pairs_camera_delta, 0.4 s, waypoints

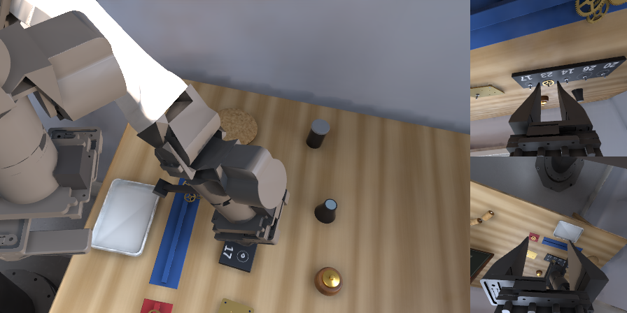R -227 66 426, -6 54 84, -8 -84 53, 75. L 18 122 656, 49 56 67, 28 -82 49, 32. Camera 633, 9 -55 -83

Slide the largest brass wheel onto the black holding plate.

R: position x=+0 y=+0 z=+0 | L: position x=-1 y=-3 z=-5 rotation rx=-0.2 ry=+0.2 rz=+0.9 grip=+3
